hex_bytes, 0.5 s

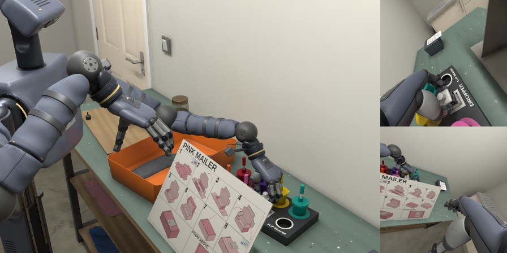R -116 463 832, 0 100 0, 100 0 -1, 96, tips 15 -12 123, 21 106 124, 4 106 125, -13 107 122, -28 104 102. L 228 811 1105, -1 100 -3, -68 1 74, 29, tips 15 -25 124, 24 -69 125, 6 -69 125, -10 -43 56, -22 -42 50. Base. Camera 1783, -1 44 90, 100 2 0

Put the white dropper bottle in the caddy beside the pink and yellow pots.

8008008008008008000008008008008008008008008008008008008008008008008097F48787D67CA807DB1800800800800800800800800800800800800800800800800800800
